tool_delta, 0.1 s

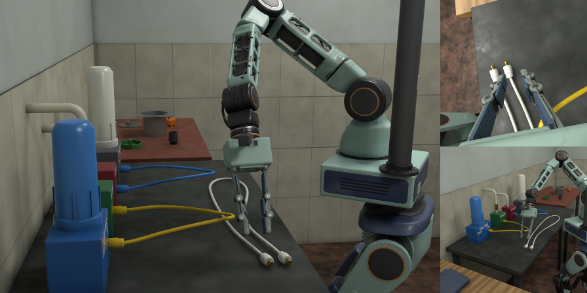R 78 428 1100, 11 88 -46, -98 1 -20, 33. Base. Camera 1345, 0 23 97, 100 -1 0

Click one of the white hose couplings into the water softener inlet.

R504488516502503494500 B500500500
